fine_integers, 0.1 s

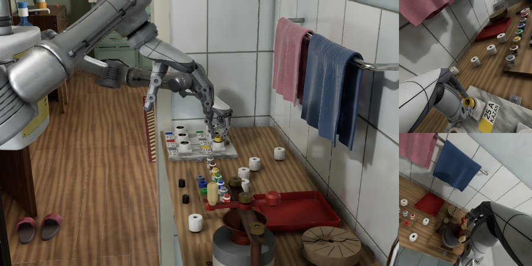R 536 -289 1168, 0 0 -100, 100 0 0, 104, tips 9 -10 133, 25 112 135, 7 113 135, -11 113 131. L 622 388 846, 0 0 -100, -92 39 0, 11, tips 16 -32 134, 17 -69 135, 7 -48 67, -11 -47 60. Base. Camera 625 -1321 1492, -4 94 -35, 100 4 0
53625,-28877,116846,-22197,-22206,19,10370,876,-995,13308,2490,11223,13492,653,11267,13535,-1137,11306,13135,62206,38788,84565,-17361,26166,7,1053,1551,-3201,13410,1675,-6903,13530,728,-4844,6749,-1070,-4673,6022,0,0,0

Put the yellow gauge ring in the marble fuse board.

53621,-28884,116842,-22194,-22203,18,10370,876,-993,13308,2491,11222,13493,654,11266,13535,-1140,11305,13136,62206,38801,84063,-17359,26165,4,0,1451,-4300,13111,1778,-5794,13225,727,-4847,6742,-1069,-4680,6021,1,-7,-2
